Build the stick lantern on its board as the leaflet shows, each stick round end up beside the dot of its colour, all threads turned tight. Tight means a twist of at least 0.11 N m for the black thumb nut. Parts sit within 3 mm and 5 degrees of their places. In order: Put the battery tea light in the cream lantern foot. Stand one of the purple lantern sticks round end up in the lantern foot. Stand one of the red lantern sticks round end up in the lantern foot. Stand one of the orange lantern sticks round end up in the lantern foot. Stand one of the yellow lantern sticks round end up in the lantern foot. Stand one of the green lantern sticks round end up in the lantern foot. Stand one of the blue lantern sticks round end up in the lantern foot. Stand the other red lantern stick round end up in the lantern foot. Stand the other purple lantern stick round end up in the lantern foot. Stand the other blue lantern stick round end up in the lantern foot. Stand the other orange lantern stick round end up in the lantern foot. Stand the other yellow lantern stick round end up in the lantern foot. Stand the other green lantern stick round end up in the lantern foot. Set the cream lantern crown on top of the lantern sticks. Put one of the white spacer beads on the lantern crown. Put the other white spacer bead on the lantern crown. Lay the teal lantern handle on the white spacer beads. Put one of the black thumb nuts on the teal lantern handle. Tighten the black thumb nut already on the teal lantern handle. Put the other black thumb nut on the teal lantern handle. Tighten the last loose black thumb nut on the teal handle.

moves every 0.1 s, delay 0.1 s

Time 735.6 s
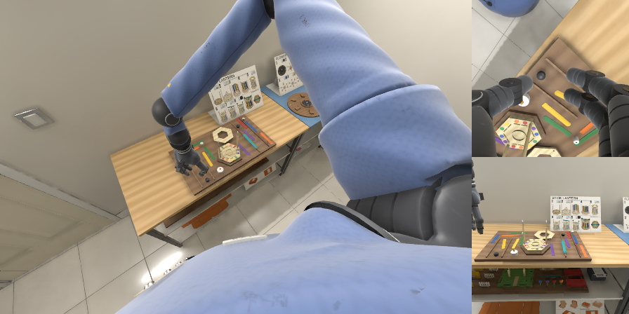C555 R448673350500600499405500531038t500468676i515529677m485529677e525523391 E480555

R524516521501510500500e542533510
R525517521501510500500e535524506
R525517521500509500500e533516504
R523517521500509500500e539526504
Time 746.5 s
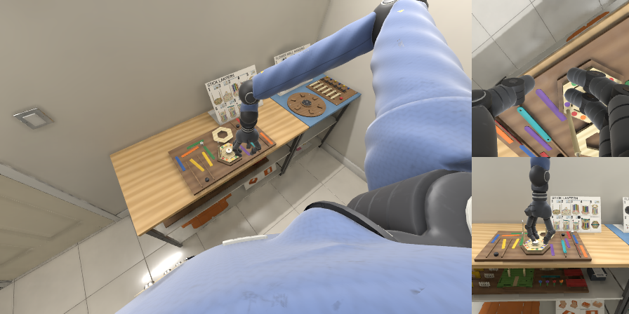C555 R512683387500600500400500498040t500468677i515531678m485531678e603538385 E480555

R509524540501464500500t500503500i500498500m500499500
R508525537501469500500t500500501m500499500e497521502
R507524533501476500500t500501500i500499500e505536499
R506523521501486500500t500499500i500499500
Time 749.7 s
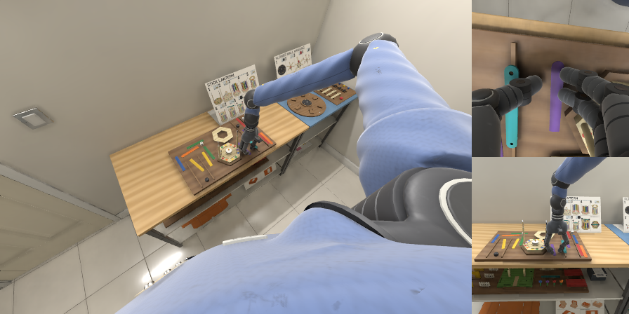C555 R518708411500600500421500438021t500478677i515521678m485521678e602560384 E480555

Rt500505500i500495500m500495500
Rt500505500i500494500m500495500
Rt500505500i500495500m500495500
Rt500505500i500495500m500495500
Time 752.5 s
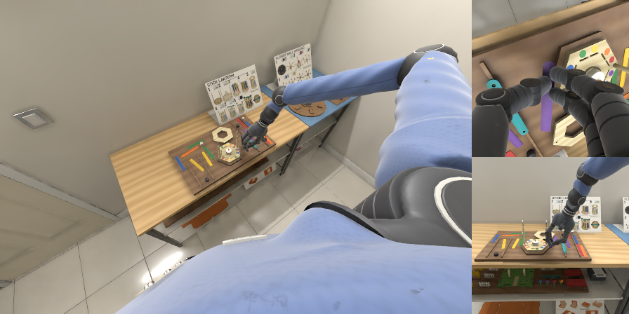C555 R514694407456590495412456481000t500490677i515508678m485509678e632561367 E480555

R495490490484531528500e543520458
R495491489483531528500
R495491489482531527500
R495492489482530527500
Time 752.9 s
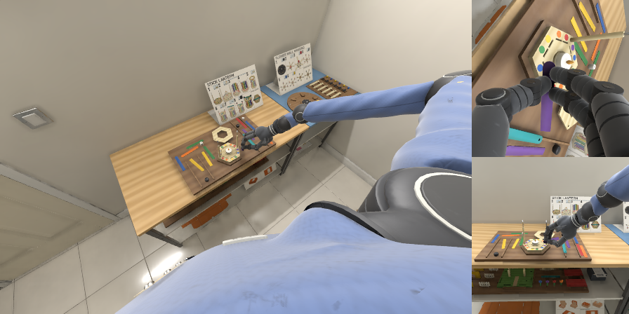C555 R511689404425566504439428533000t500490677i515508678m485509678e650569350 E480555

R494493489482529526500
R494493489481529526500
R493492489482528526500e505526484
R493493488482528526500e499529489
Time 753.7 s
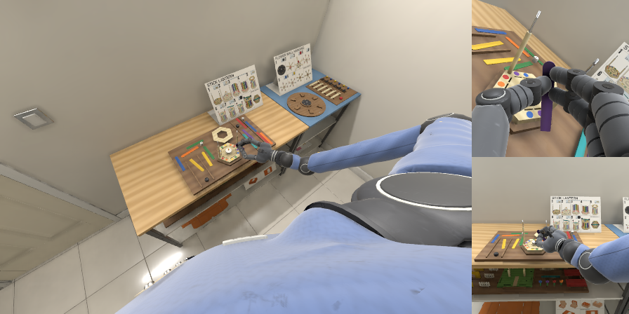C555 R505682397416516553542456580000t500490677i515508678m485509678e656593335 E480555

R488493487486527528500e471562493
R488494487489524524500e469559493
R488497489492518518500e471550493
R491504494496511511500
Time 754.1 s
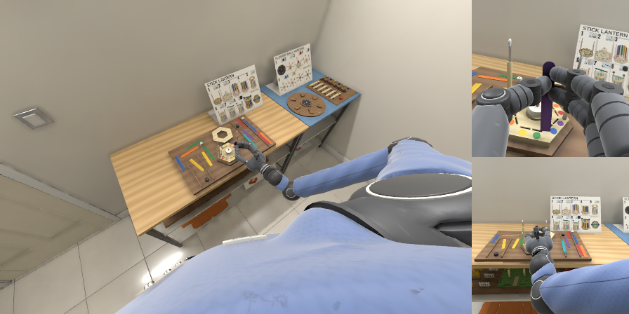C555 R501679393437502577577494563000t500490677i515508678m485509678e646616332 E480555

R493507498
hold
R499501499
hold
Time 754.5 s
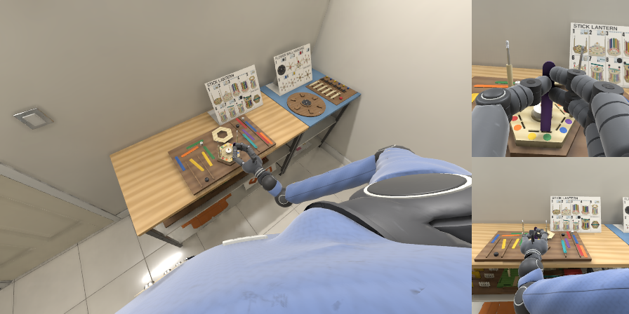C555 R499681393442499581581501558000t500490677i515508678m485509678e640625331 E480555

hold
R499498500
R499499502
R499501503500499500500
R499503501
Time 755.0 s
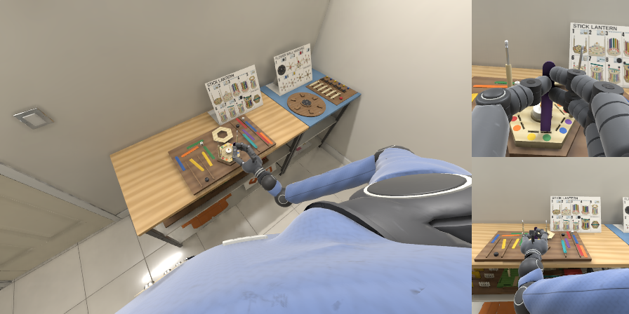C555 R499682393442499581581501558000t500490677i515508678m485509678e640626331 E480555

R499504499
R499504498
R499504499
R499504499
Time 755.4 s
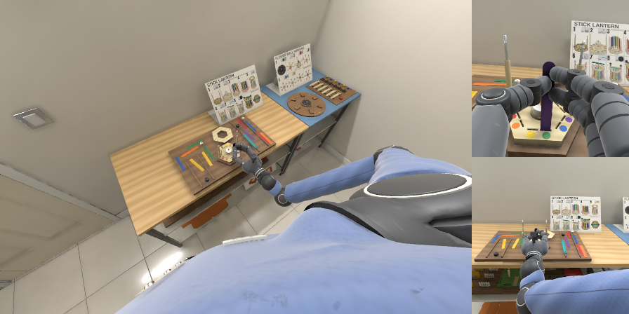C555 R499684394441499581581501559000t500490677i515508678m485509678e639626331 E480555

R499504499
R500504499
R500504499
R500504499
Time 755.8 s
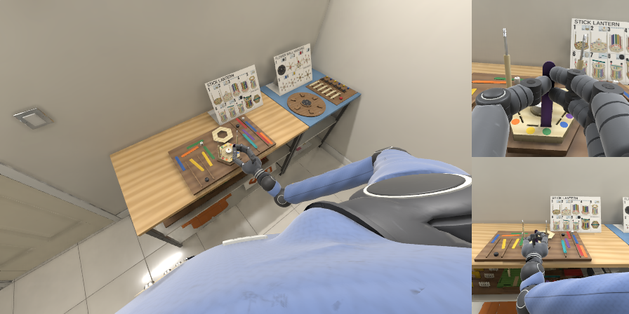C555 R499686394441499581581501559000t500490677i515508678m485509678e639627330 E480555

R499504499
hold
hold
hold
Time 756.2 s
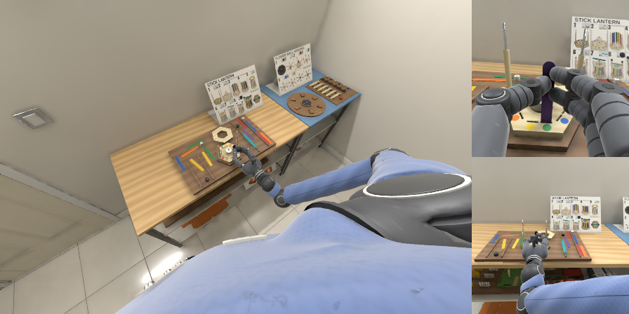C555 R499688394441499581581501559000t500490677i515508678m485509678e638628330 E480555

Rt500507496i500494497m500495498
Rt500501498i500499498m500500499
Rt500495499i500506499m500506500
Rt500492500i500508500m500508500
Rt500492501i500509501m500508501
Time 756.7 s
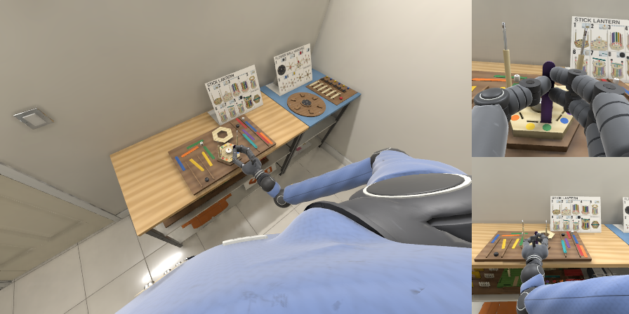C555 R499688394441499581581501559000t500489676i515509677m485509677e638628330 E480555

Ri500505501
R500499498
hold
R501497497
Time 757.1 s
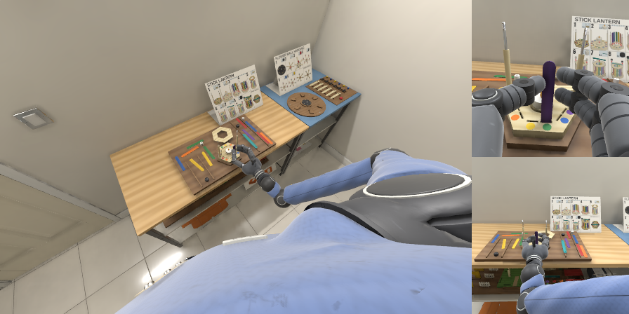C555 R499688394441499581581501559013t500482676i515517678m485517678e638628330 E480555

R504493493
R505490491504497494500e510485502
R504490494511492482500e517471508
R502492498517487472500e521461511
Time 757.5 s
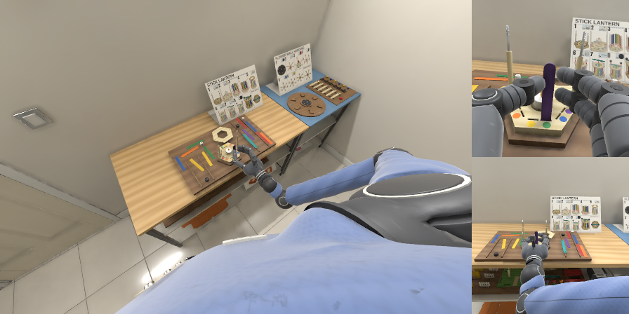C555 R501686391440500580580496560013t500482677i515517678m485517678e640626330 E480555

R501494499521484468500e523455511
R501495500523482468500e521454510
R501494501525480468500e520454509
R501494501527480469500e518457508
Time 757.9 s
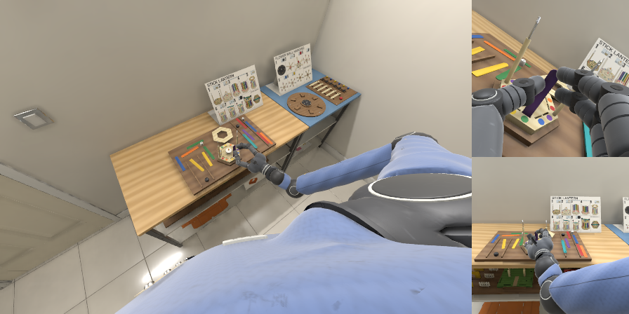C555 R501684391426508567553446565013t500481677i515517678m485517678e648610334 E480555

R500494501528479471500e515460506
R500494501528478472500e513461505
R500495501528477473500
R500495501529477475500
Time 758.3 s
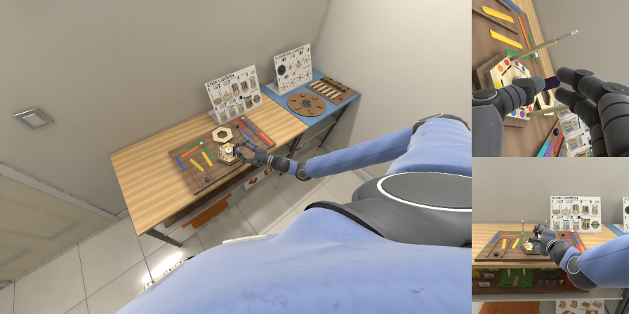C555 R501683392415520549504409542013t500481677i515517678m485517678e654593337 E480555

R499494501530476476500
R499494502531475477500
R499494502531474479500e501474509
R499494502531474480500
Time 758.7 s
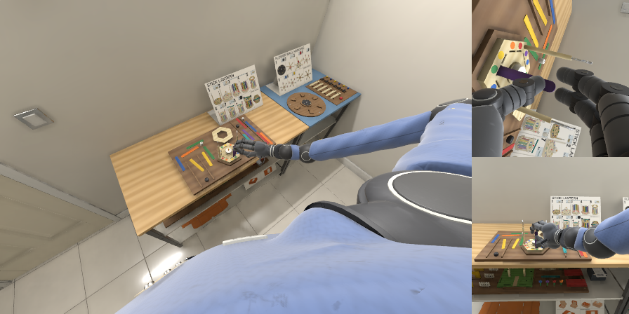C555 R500681392411533531463407493013t500481677i515517678m485517678e657582339 E480555

R498494502531473481500
R498495501530472482500
R498494501530471483500
R498494501530470484500
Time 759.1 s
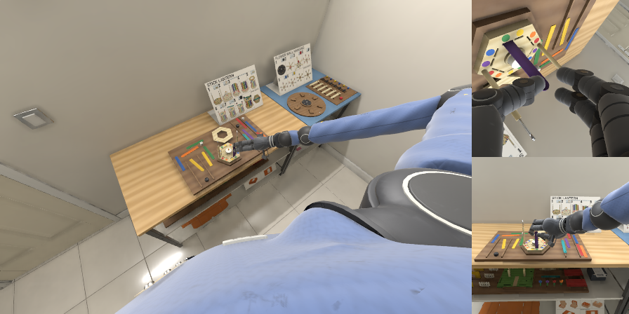C555 R500680393413547516454437438013t500481677i515517678m485517678e656573343 E480555

R498494501530470485500e487482518
R497494501529469486500
R497494501528468486500
R497495500528468486500
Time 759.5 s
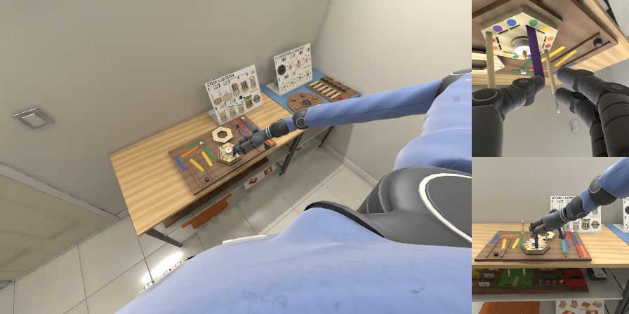C555 R500678393421562504482482403013t500481677i515517678m485517678e651566350 E480555

R497494500528467487500e481481521
R496494500526465487500e477478524
R496494501525465487500e474478525
R496495501524465487500
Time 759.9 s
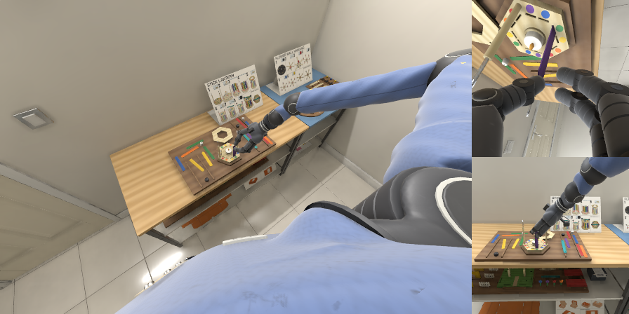C555 R499677393435576497531522407013t500481677i515517678m485517678e643558358 E480555

R497495500524464487500
R497495500522463487500
R496494500521462487500e465476525
R496494500520461487500e461472525
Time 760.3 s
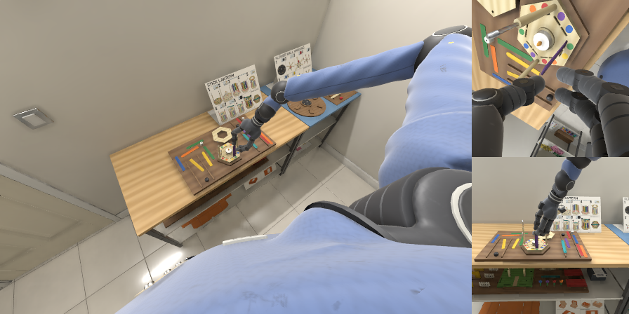C555 R499676394452588496576539449013t500481677i515517678m485517678e632550368 E480555

R496495500519461486500
R496496500517461485500e460488522
R496495499516461484500e459490521
R496496498514461484500e454483521
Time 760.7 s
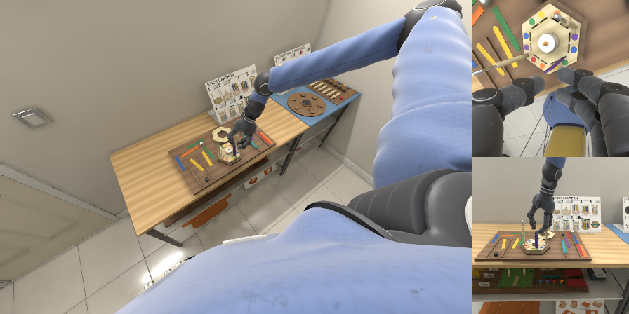C555 R498674395472596500595528511013t500481677i515517678m485517678e617540378 E480555

R496495499513460483500e451484520
R496496499512460482500e452494518
R495496499510461481500e445492518
R495497500509461480500
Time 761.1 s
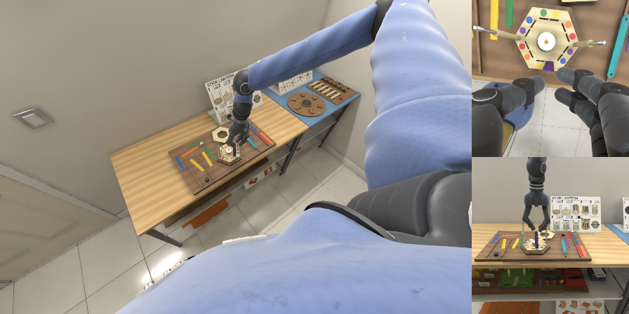C555 R498673395493599509574499567013t500481677i515517678m485517678e598535386 E480555

R494498501507462479500
R496504499505469481500
R497512499504481488500
R499517499502491494500
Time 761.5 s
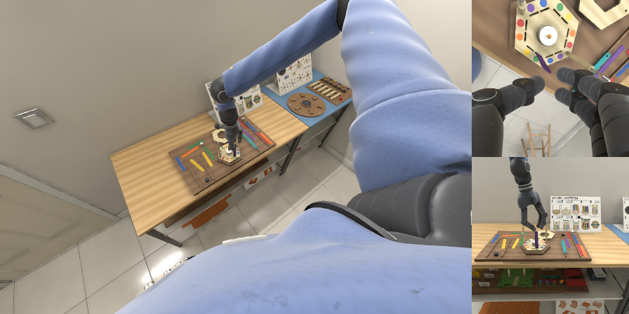C555 R497674395513597521526476594013t500481677i515517678m485517678e573530392 E480555

R500515498
R500509499
R499503499
hold
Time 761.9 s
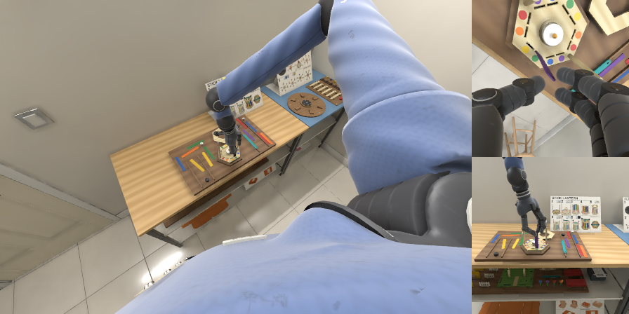C555 R497681395516596524517473595013t500481677i515517678m485517678e567534393 E480555

hold
hold
R499499498
Rt500504500i500496500m500496500
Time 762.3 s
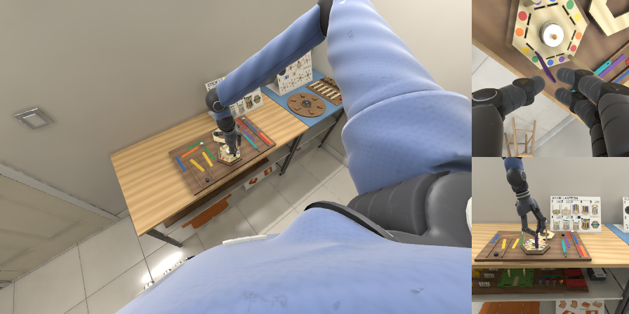C555 R497681395516596524517473595013t500481677i515517678m485517678e567534393 E480555

R499498498t500505500i500495500m500495500
Rt500505500i500495500m500495500
Rt500505500i500495500m500495500
Rt500505500i500495500m500495500
Rt500505500i500495500m500495500
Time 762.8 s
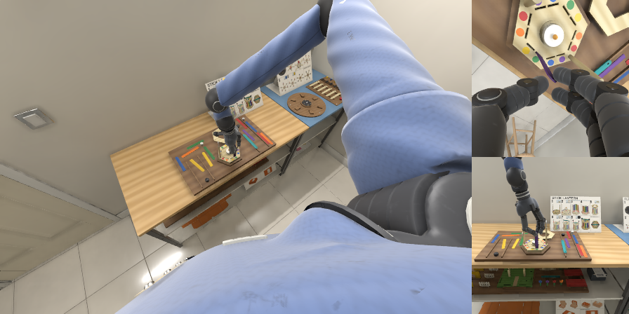C555 R496681395516596524517473595003t500487677i515512678m485512678e567534393 E480555

R499498499t500502499i500498499m500498499
R499491499t500506498i500495498m500495498
R499483498501502500500t500510496i500492497m500492497e503488498
R500475498502511503500t500511496i500491497m500492497e507485496
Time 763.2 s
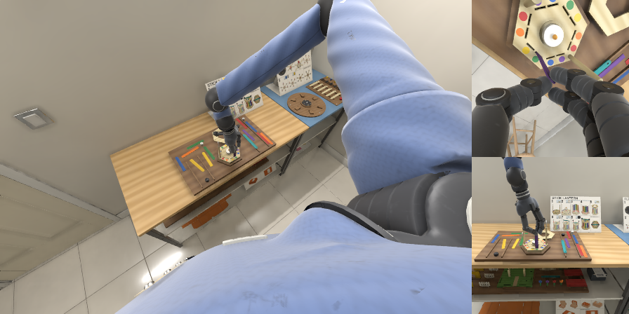C555 R496680395516596524517473595000t500491676i515508678m485508677e567534393 E480555

R499471499504523507500t500509496
R499475500506533510500i500491496m500493497
R499483499506540512500t500509496
R498486499506542513500
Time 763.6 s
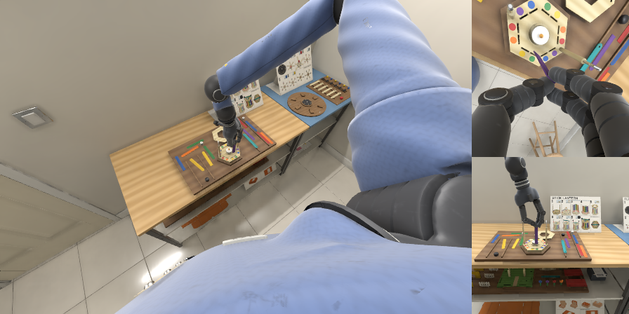C555 R496668395514596525548471583000t500494676i515507678m485505677e572526392 E480555

R497486500507542513500e514501498
R497486500506543513500e513501498
R497486500505543513500e514503498
R497487500505542513500e514502497
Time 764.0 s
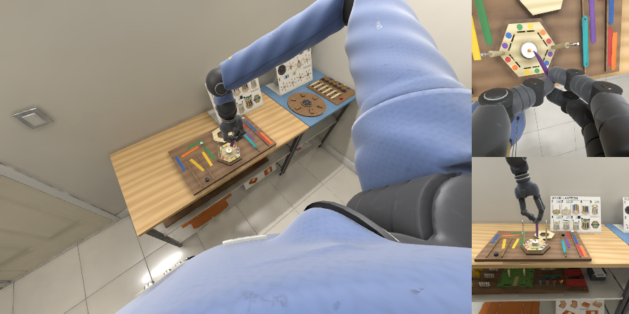C555 R495662396511596525593481533000t500494676i515507678m485505677e578527390 E480555

R496487501505543513500e513501497
R496487501504543513500e512501497
R494486501504543514500e505488497
R493488501504543514500e503485497
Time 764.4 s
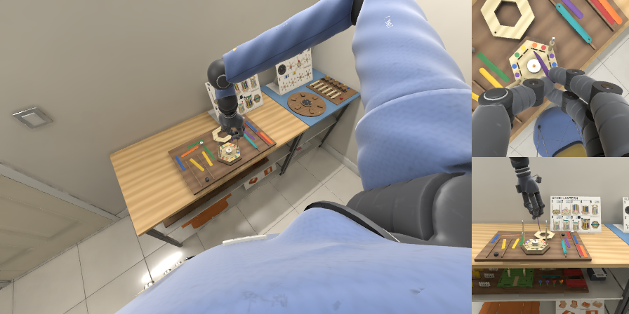C555 R494656397507596525595501468000t500494676i515507678m485505677e582526389 E480555

R492488502503542513500e506495498
R492490502502542513500e510506499
R492490504502543514500e509507499
R491494504502543514500e507509500
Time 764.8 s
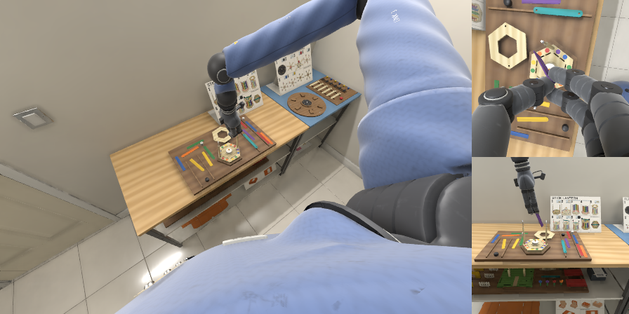C555 R491652398504597526554520418000t500494676i515507678m485505677e584523389 E480555

R489497503501543514500e504511501
R489502502501543514500e503512501
R490505502501542514500
R492508501500542514500
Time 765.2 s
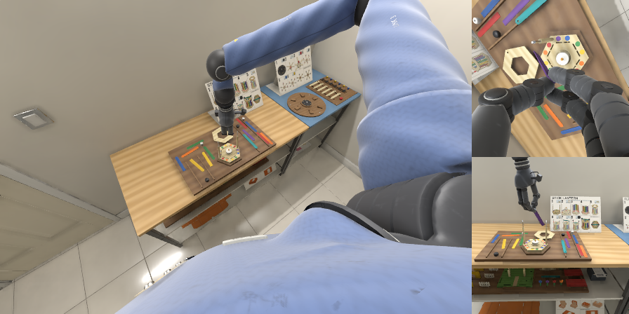C555 R487652400500597526488526404000t500494676i515507678m485505677e584527389 E480555

R493509500500543514500e508518501
R494510499499543514500e505519501
R494511499499543514500e506519501
R494511499499543515500e510520499
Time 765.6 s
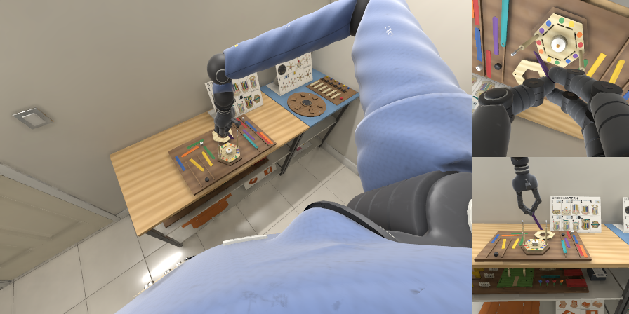C555 R484656401496596526428516432000t500494676i515507678m485505677e586534390 E480555

R495511499498542515500e509522499
R496511499497542514500e509522499
R496510499497542514500
R497513498497542514500e510522498
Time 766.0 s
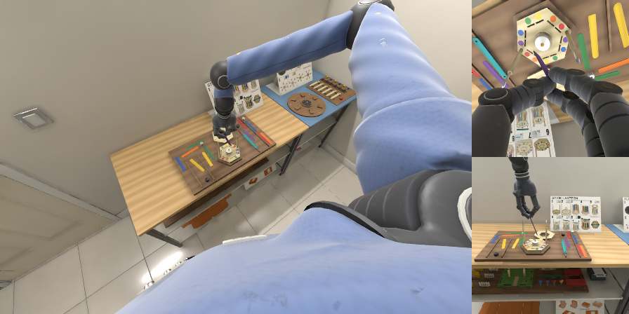C555 R482662401493596527401495490000t500494676i515507678m485505677e588542390 E480555

R496511499497541514500
R495512498497536513500
R496514498498528510500e506517498
R496514498499517506500
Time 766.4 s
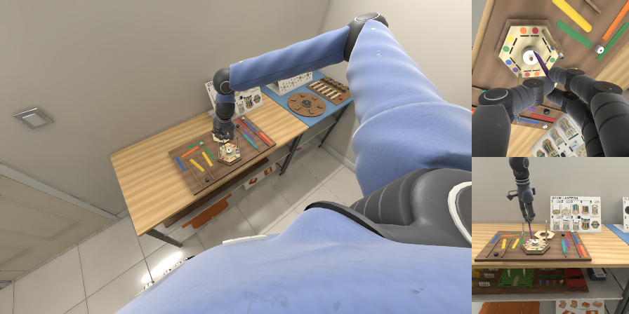C555 R480668401489596527416477549000t500494676i515507678m485505677e591551389 E480555

R496513498
R497508498500501501500
hold
R500498499500500500500
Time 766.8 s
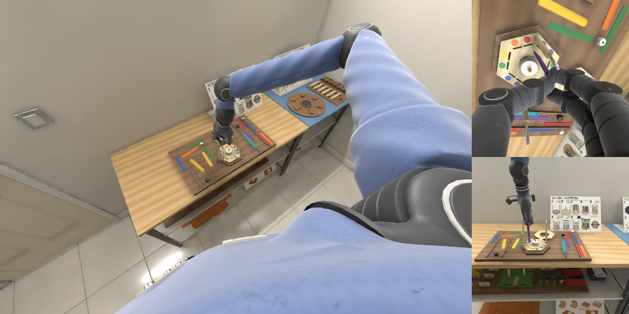C555 R479674401488595527426473562000t500494676i515507678m485505677e590556389 E480555

hold
hold
R497500498500502501500
R495500498499504503500
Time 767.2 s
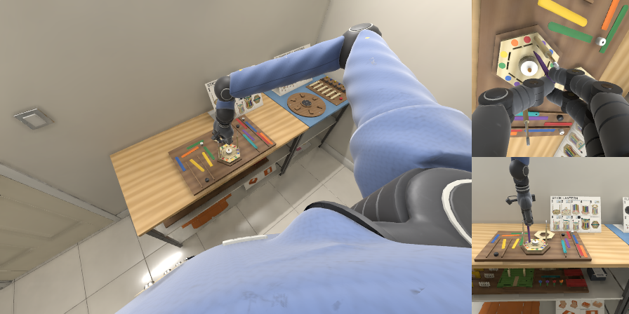C555 R479674401488595527426473562000t500494676i515507678m485505677e590556389 E480555

R495500499499504503500
R496501499499503502500
R498503499
R499504498
